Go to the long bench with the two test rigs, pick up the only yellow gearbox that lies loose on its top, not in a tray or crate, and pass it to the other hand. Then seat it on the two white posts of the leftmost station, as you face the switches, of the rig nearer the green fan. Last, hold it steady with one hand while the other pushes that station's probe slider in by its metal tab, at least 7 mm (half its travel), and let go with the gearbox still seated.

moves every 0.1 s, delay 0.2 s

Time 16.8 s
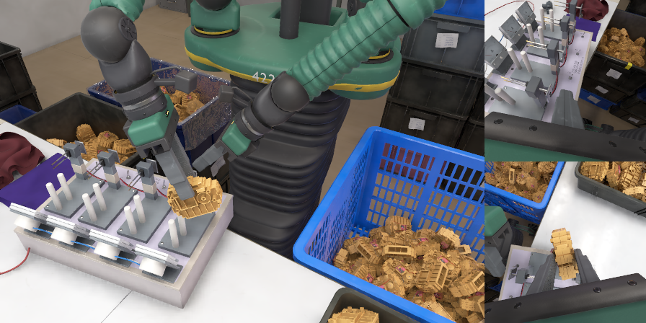C539 R475609367531594488504486401035e463512446 L473629406431572511526511596000e575524395

R495499504497484506500
R495499503498484506500
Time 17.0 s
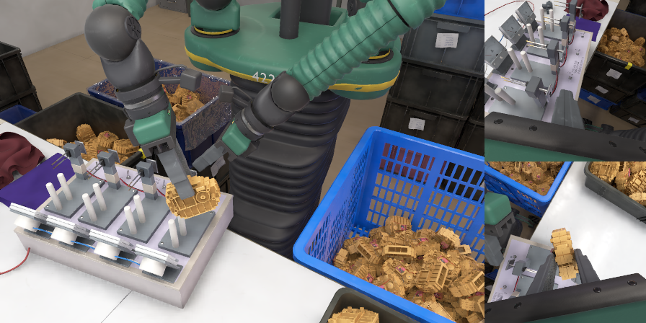C539 R474609367528595489517484403035e464512446 L473629406431572511526511596000e575524395

R495499503498485506500
R496499503498485506500
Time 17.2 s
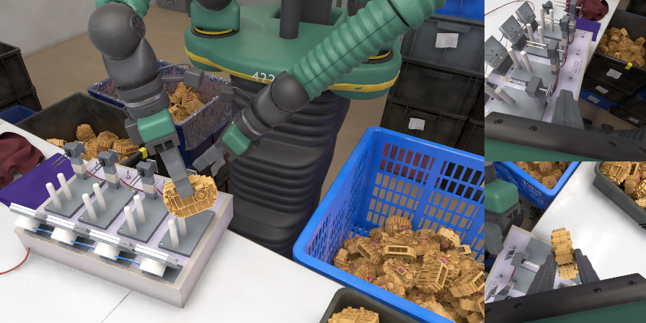C539 R473609368524596490529483406035e464511446 L473629406431572511526511596000e575524395

R496499504499485506500
R496498504499485505500
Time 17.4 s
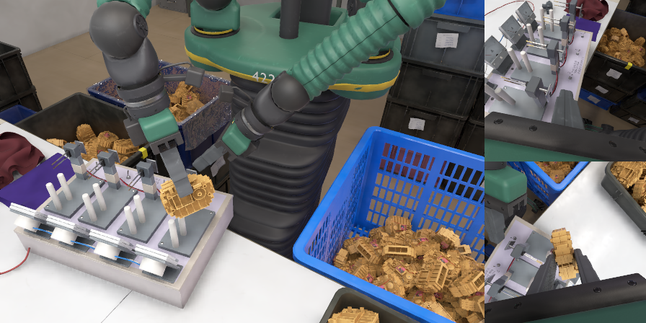C539 R472609368521597492541483410035e464511446 L473629406431572511526511596000e575524395

R496499504499486505500
R496499503499486505500
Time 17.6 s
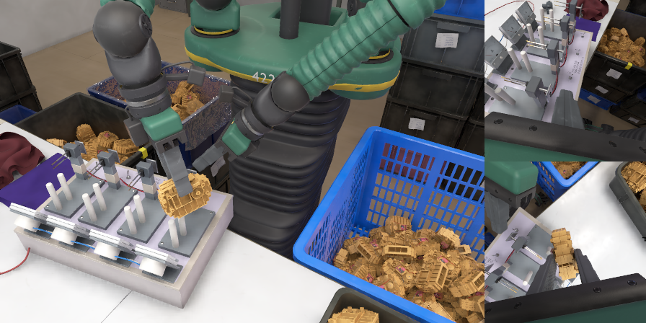C539 R471610369518598493551485416035e465511446 L473629406431572511526511596000e575524395

R496500503500486505500
R496500503500486505500
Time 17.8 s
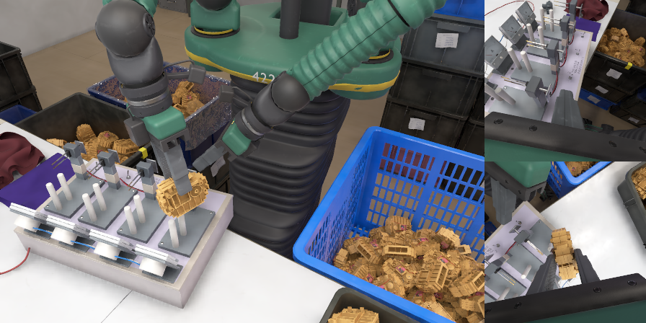C539 R470610369515599494561486422035e465511446 L473629406431572511526511596000e575524395

R497500503500486504500
R497500503500487504500
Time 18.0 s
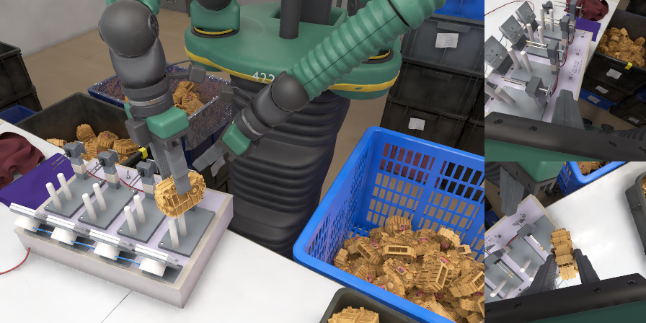C539 R469610370512599495569489429035e465512445 L473629406431572511526511596000e575524395

R496500503500487504500
R496500503501488504500
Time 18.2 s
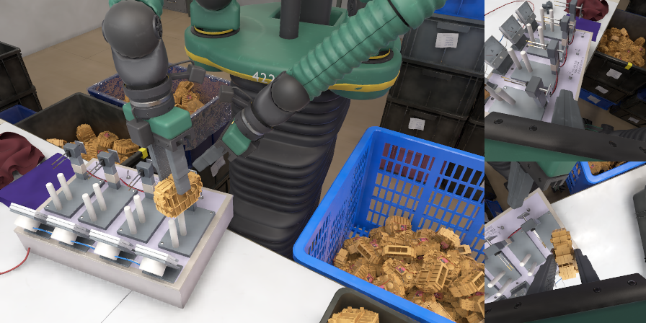C539 R468610370509600496577491436035e466512445 L473629406431572511526511596000e575524395

R496501503501488504500e505503497
R497502503501489503500
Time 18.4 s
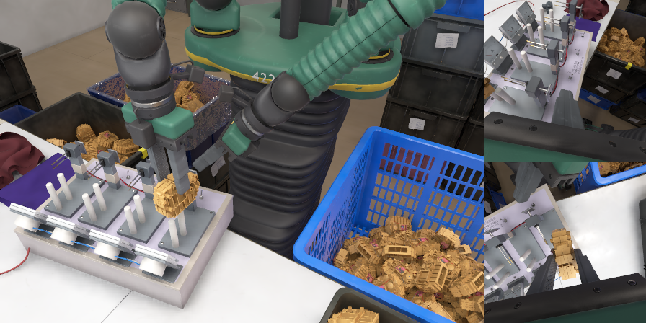C539 R468611370506600497583493444035e466512445 L473629406431572511526511596000e575524395

R497503503501489503500
R497506503500491503500
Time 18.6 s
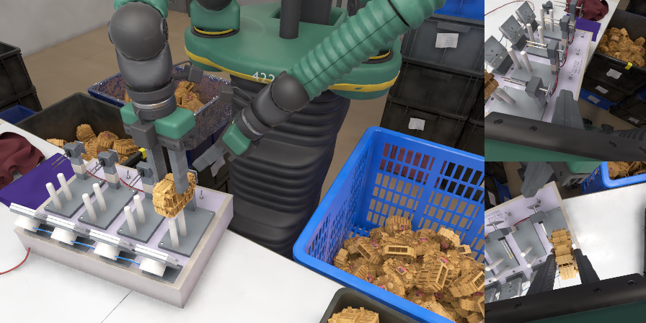C539 R467611371504600499587496452035e467513444 L473629406431572511526511596000e575524395

R499510502500494502500
R499509502
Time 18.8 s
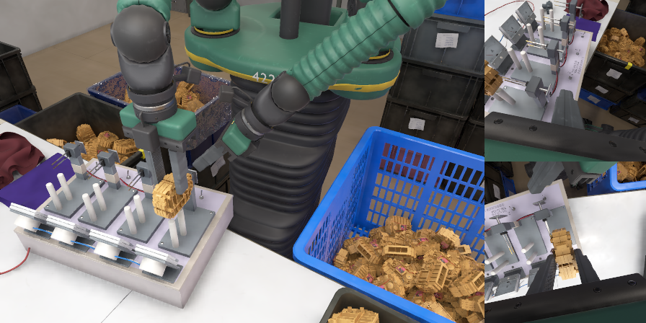C539 R466612371501600500591499459035e467513444 L473629406431572511526511596000e575524395

hold
hold
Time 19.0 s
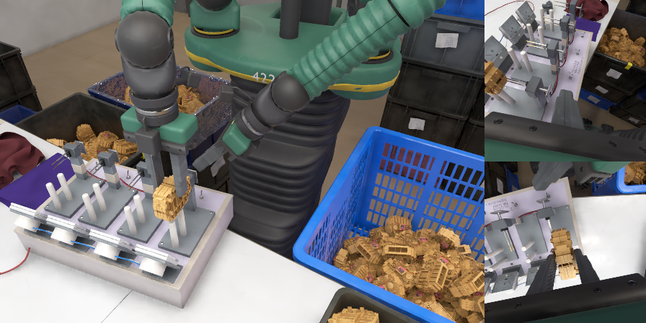C539 R466614371500600500593500463035e467514443 L473629406431572511526511596000e575524395

R500498501
hold
